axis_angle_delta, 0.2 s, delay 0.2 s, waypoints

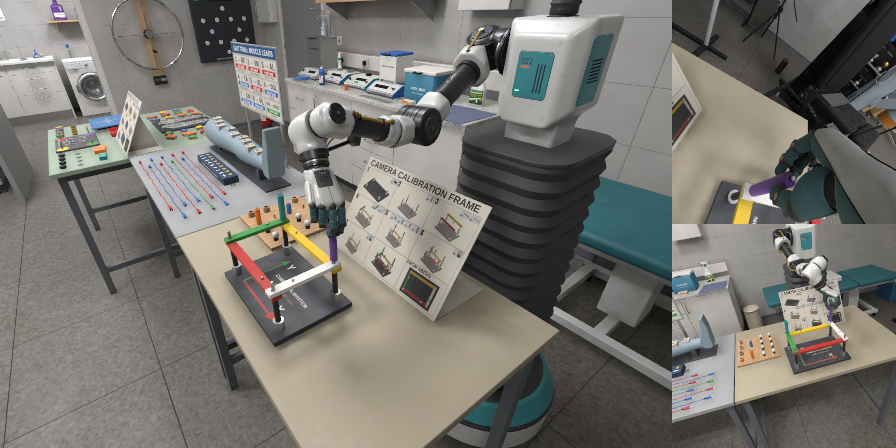R 632 -83 1032, 2 -4 -100, 26 96 -4, 9, tips 16 37 124, 22 62 123, 4 59 121, -10 40 66, -21 39 60. Base. Camera 1019 501 1466, -48 -71 -52, -81 58 -4

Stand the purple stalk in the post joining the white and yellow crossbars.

position: 0.0 0.1 -0.9; rotation: 0.98 -0.17 0.12 0.5; gripper: 0.0; thumb: -0.1 1.5 -0.5; index: -0.1 -0.7 -0.3; middle: 0.0 -0.7 -0.4; ring: 0.0 0.0 0.0
base: 0.0 -0.1 0.0
